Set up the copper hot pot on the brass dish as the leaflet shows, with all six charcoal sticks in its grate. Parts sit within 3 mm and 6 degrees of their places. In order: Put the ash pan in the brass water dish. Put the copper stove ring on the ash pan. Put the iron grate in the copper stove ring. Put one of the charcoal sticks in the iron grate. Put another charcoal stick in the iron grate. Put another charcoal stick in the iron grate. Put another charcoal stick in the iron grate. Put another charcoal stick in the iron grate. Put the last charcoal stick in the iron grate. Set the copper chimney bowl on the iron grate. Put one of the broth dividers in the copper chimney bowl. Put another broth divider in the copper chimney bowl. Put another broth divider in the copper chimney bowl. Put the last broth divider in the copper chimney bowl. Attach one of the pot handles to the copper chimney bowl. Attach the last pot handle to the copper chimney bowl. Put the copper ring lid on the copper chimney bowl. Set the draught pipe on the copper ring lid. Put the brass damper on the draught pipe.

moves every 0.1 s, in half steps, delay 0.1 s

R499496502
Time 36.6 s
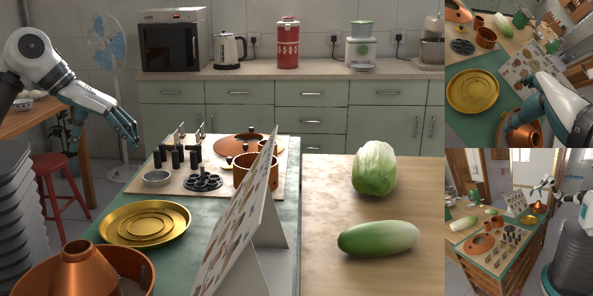C521 R438579455500600500599500516096t515488623i521606624m504606625r487607622l472604602e369589420

R499492502
R499482502e498488499
R497468503499500498500e499478504
R497454503e501470510
R497446503e509468518
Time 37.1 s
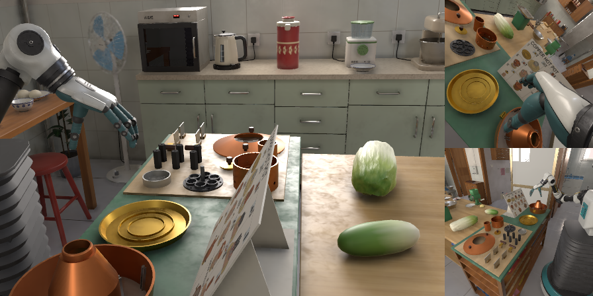C521 R438577455500600500599500516096t515488623i521606624m504606625r487607622l472604602e370588421

R499438504e515464525
R499440504e510460522
R499444504e505458517
R499444502e502456514
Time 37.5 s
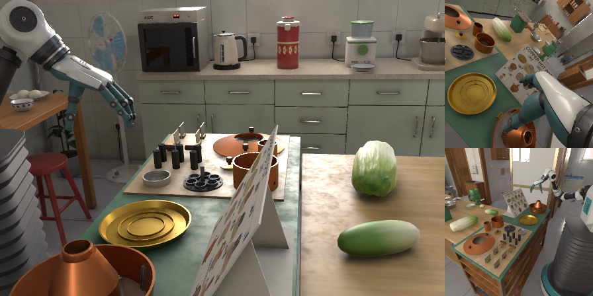C521 R438566455501600500599499516096t515488623i521606624m504606625r487607622l472604602e373581426

R499446502e501456512
R499448502e501456510
R499452502e498458507
R499456502e495458504
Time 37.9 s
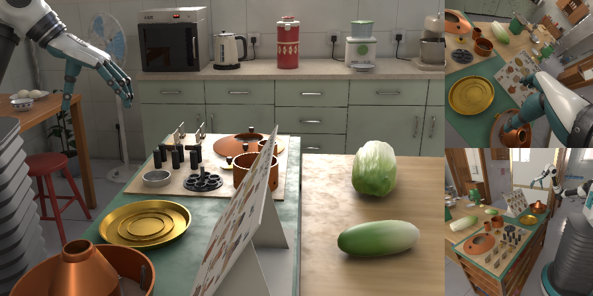C521 R438556455500600500599500516096t515488623i521606624m504606625r487607622l472604602e374573430

R499454504e495456504
R499450504e497454505
R501448502e497452505
R501450502e497452503
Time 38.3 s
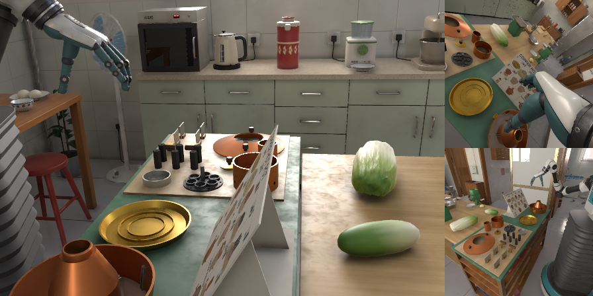C521 R438548455500600500599500516096t515488623i521606624m504606625r487607622l472604602e375566432

R499452502e494452502
R499456502e493456498
R499456502e493456498
R499458504e493456496
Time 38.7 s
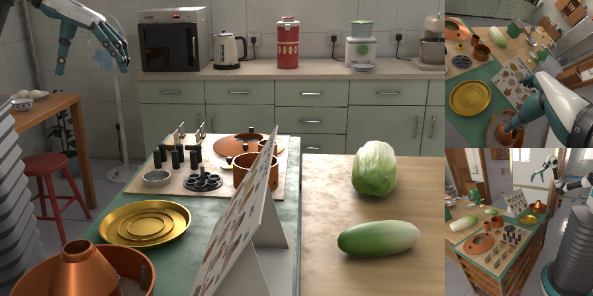C521 R438539455500600500599500516096t515488623i521606624m504606625r487607622l472604602e375557433

R499464504e487458491
R499474504e485468490
hold
R499494502500500500500
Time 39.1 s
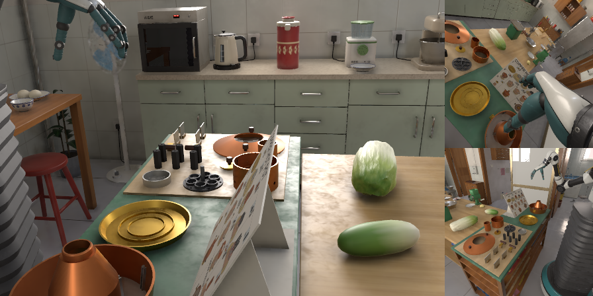C521 R439533455500600500599500516096t515488623i521606624m504606625r487607622l472604602e374550433

hold
hold
hold
hold
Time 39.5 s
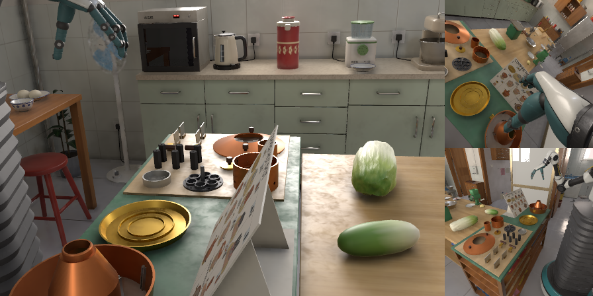C521 R439533455500600500599500516096t515488623i521606624m504606625r487607622l472604602e373550433

R497498505
R500506506
R503524512500502500500
R505544517501504502500
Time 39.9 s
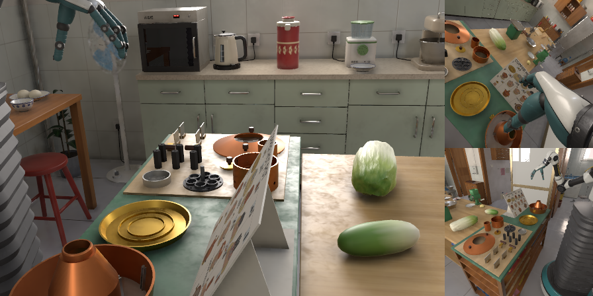C521 R439534456500600500599500516096t515488623i521606624m504606625r487607622l472604602e373550433

R505566524501506502500
R501582527500506500500
R496596530500508500500
R488602530500508500500
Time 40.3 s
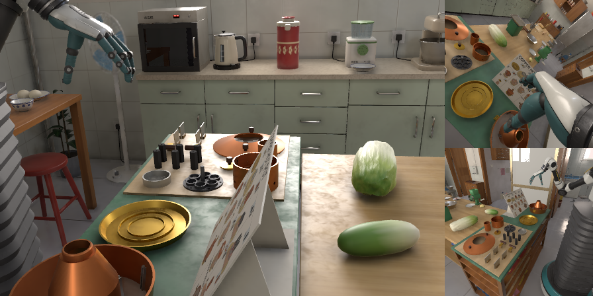C521 R440548459499600500599500512096t515488623i521606624m504606625r487607622l472604602e370559437

R479606529502510499500
R472604525500510500500
R465598522499510498500
R462588519499510498500
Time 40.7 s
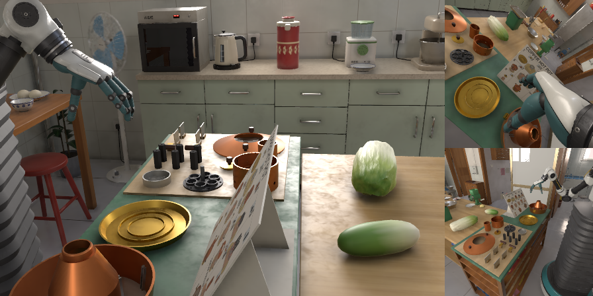C521 R436568464499600501600501506096t515488623i521606624m504606625r487607622l472604602e358572442

R463574515498510501500
R466560512498508501500
R472544510498506501500
R481528505
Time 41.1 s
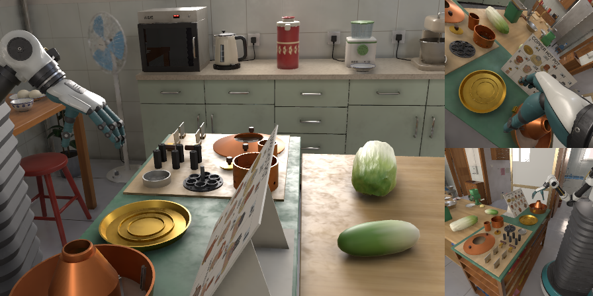C521 R429582466500600500600500500096t515488623i521606624m504606625r487607622l472604602e345582448

R490510503500502500500
hold
hold
hold
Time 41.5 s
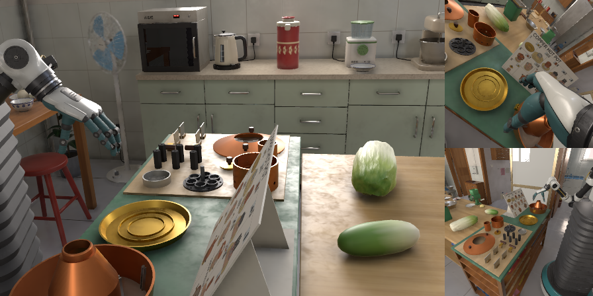C521 R427585466500600500600500499096t515488623i521606624m504606625r487607622l472604602e341584449

hold
R499496504
R500494506
R500494506
hold
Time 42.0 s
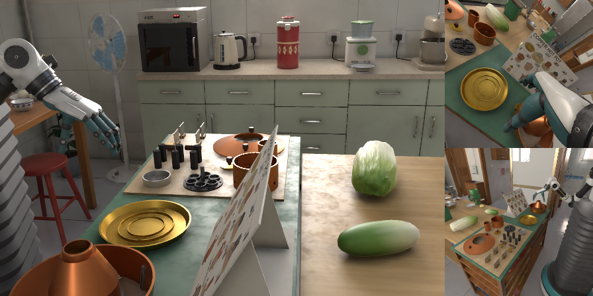C521 R427585467500600500600500499096t515488623i521606624m504606625r487607622l472604602e341584449

hold
hold
R501514504t500503501i500498501m500499500r500498500l500499501
R503536503t500508502i500496501m500498500
R505564503t500503501i500498500m500499500
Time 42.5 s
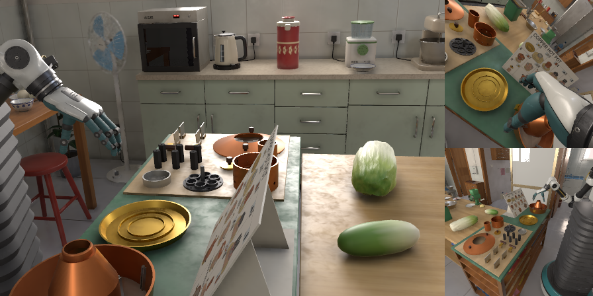C521 R427586467500600500600500499096t515489623i521605625m504606625r487606622l472604603e341584450

R506584500t500499500m500498500
R507598502502502499500i500502500m500499500
R507604502
R507604502
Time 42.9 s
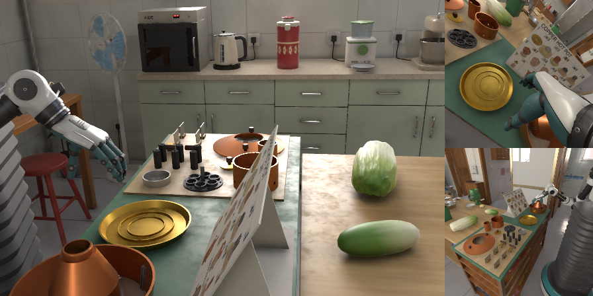C521 R429603467500600501600500498096t515490624i521604625m504604625r488605622l472603603e334588455

R508598500
R507582502501502498500
R504562501
R502534501
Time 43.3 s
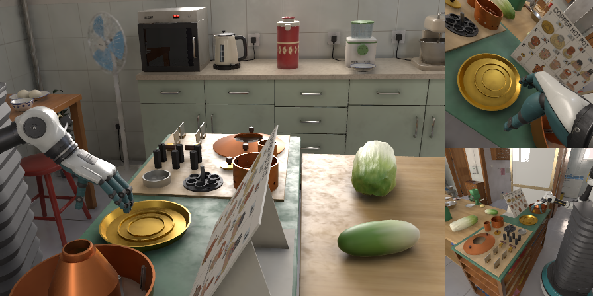C521 R430621467500600502600500497096t515490624i521604625m504604625r488605622l472603603e329591460

hold
R501498502
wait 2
B501502500
B503508498
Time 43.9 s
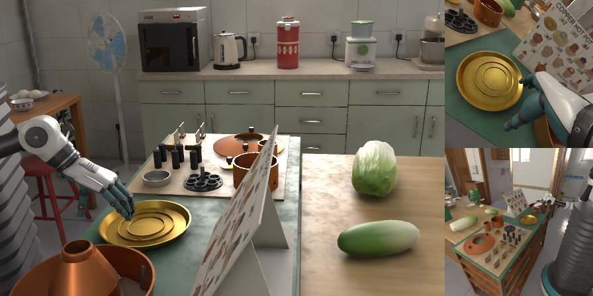C521 R430624467501600502600499497096t515490624i521604625m504604625r488605622l472603603e328591461

B507518496
B512528493
B516537491
B519545489
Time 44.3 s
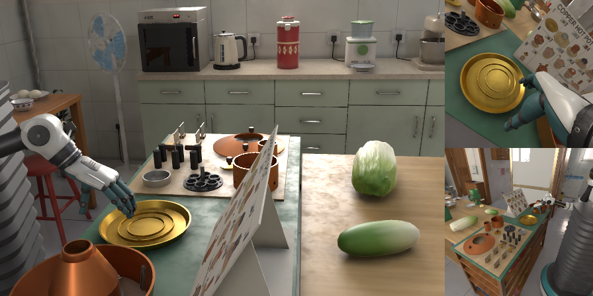C521 R431624471501600502600499496096t515490624i521604625m504604625r488605622l472603603e328591468

B522552488
B525558486
B526561485
B527564485
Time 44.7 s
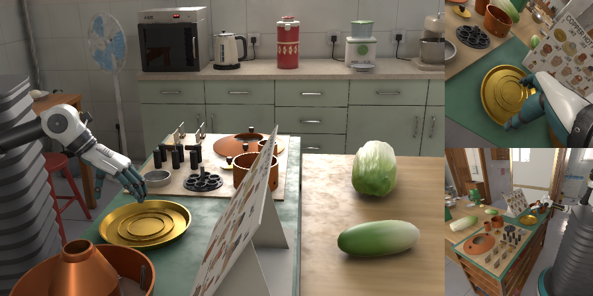C521 R434623490501600502600499493096t515490624i521604625m504604625r488605622l472603603e332591489

B529567485
B529567484
B528566484
B526562485
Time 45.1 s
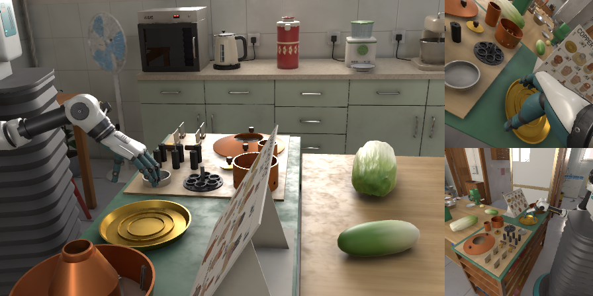C521 R440624513501600502599499488096t515490624i521604625m504604625r488605622l472603603e337591516

B525558486
B522552488
B519545490
B516538491
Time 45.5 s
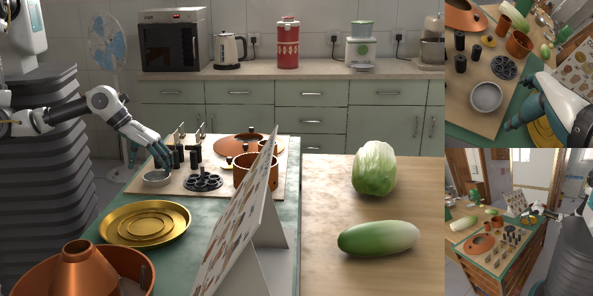C521 R446624533501600502599499484096t515490624i521604625m504604625r488605622l472603603e343591540

B512529493
B508519495
B504509498
hold
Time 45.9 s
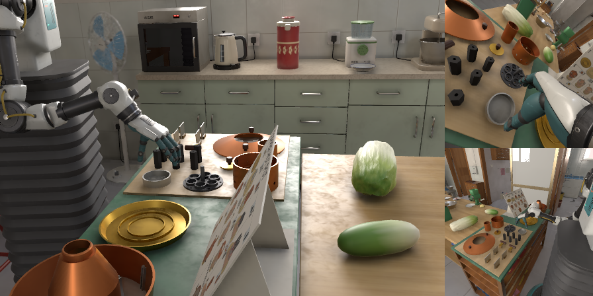C521 R450624544501600502598499482096t515490624i521604625m504604625r488605622l472603603e347591553

hold
hold
hold
hold
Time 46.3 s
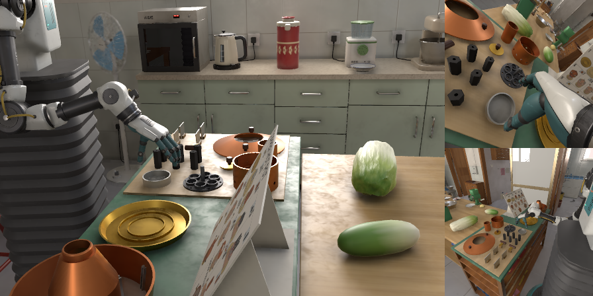C521 R449624543501600502598499482096t515490624i521604625m504604625r488605622l472603603e347591553

hold
hold
hold
R491512505498498501500
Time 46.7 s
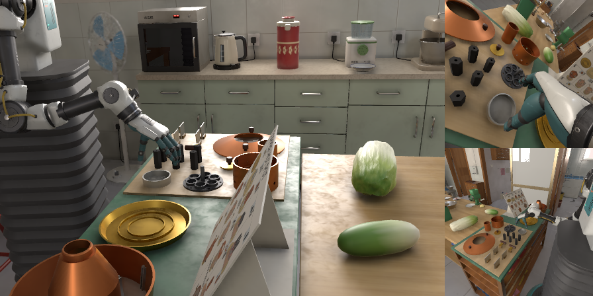C521 R450624544501600502598499482096t515490624i521604625m504604625r488605622l472603603e347591554

R484524509
R481532514497498503500
R485528513
R492518508498498501500
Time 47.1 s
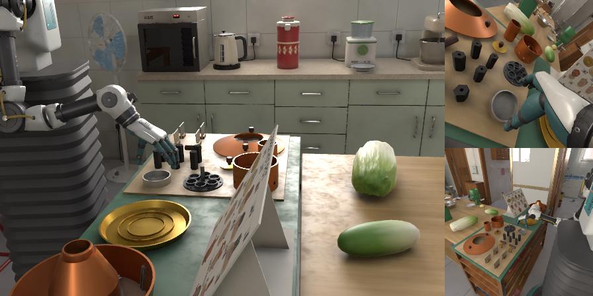C521 R447627545500600501599500483096t515490624i521604625m504604625r488605622l472603603e345592556

R497506503
hold
hold
hold
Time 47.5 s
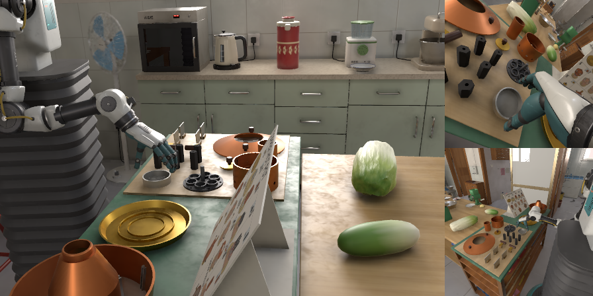C521 R446630546500600500599500484096t515490624i521604625m504604625r488605622l472603603e343592557

R501512510
R502526516498502501500
R500534516
R501528510
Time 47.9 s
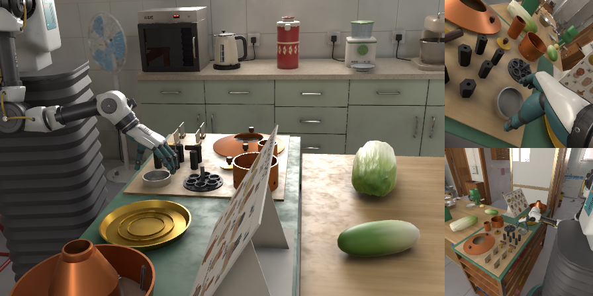C521 R446633547500600500599500484096t515490624i521604625m504604625r488605622l472603603e344593559

R499526504500500500500
R501520502
R500514500
hold
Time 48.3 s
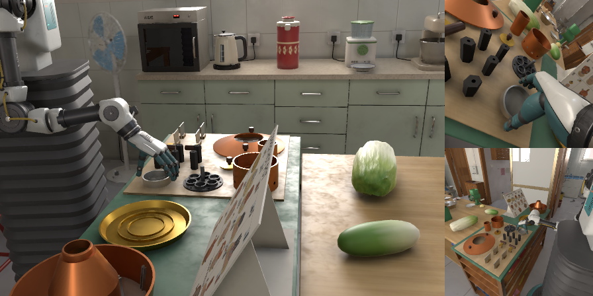C521 R446638548500600500599500483096t515490624i521604625m504604625r488605622l472603603e344593562

hold
hold
Rt500507501i500494501m500495500r500495500l500498501
Ri500493501
Rt500506500m500495500r500495500
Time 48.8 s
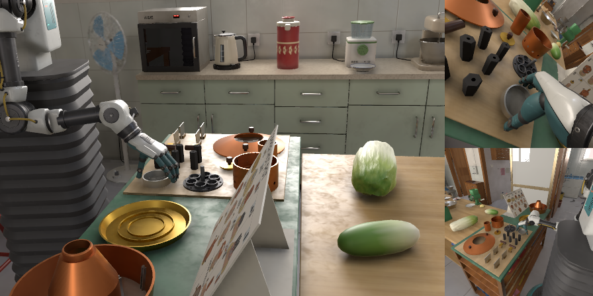C521 R446639548500600500599500483096t515491624i521602625m504603625r488604622l472603603e344593562

Rt500504500i500497500m500495500r500495500
Rt500504500i500497500m500495500r500495500
Rt500505500i500497500m500495500r500495500
Rt500505500i500497500m500495500r500495500l500503498
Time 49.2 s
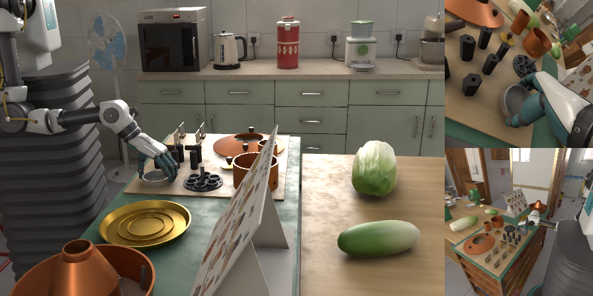C521 R446639548500600500599500483082t515499625i521595626m504596625r488596622l472601604e344593562

Rt500499500i500497500m500499500r500495500
Rt500504500i500501500
Rt500513501i500497500m500497500l500501500
Rt500522500i500493501m500495500
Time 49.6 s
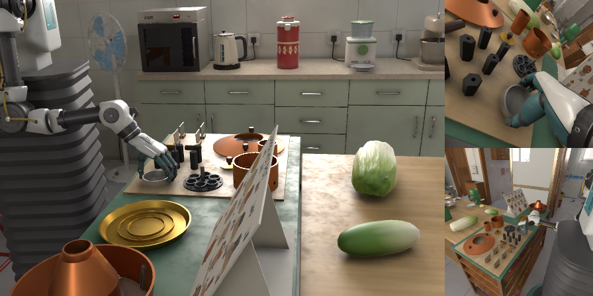C521 R446639548500600500599500483080t515499624i521593626m504594625r488591622l472604602e344593562

Rt500522500i500490501m500493500
R501496502i500489501m500492500r500497500
R501490502r500496500
R500482500l500499500
